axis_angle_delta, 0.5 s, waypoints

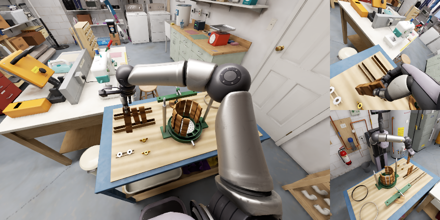R 527 55 1115, -27 13 -96, 96 15 -25, 6, tips 14 21 106, 17 39 102, 5 38 99, -8 34 56. Base. Head -16 47. Camera 128 -23 1499, 65 -18 -73, -27 -96 0

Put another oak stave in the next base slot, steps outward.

position: -11.8 -17.2 3.3; rotation: -0.02 0.04 1.00 30.2; gripper: 0.0; thumb: 0.0 0.9 -0.2; index: 0.0 -0.3 -0.1; middle: -0.1 -0.4 -0.3; ring: 0.0 0.1 0.0
base: 0.0 0.0 0.0
